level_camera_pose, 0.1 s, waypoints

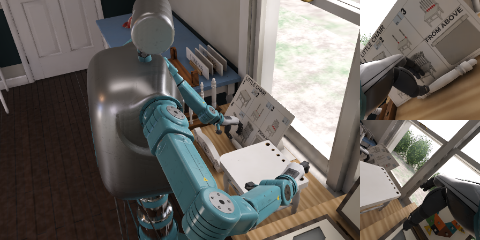R 295 854 794, 27 91 33, 57 -42 70, 96, tips 15 -12 123, 21 106 124, 4 106 125. L 193 1146 1419, 19 98 10, -87 22 -45, 30, tips 15 -24 124, 24 -69 125, 7 -69 125. Base. Camera 1216, -4 59 81, 100 7 0
R574713449527591533557458570096t500500500i500500500m500500500 L548787605519598510413522455030t500500500i500500500m500500500 B500500500

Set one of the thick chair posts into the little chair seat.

R574713449526590533558457570096 L548788605519598510414521454030 B500501500
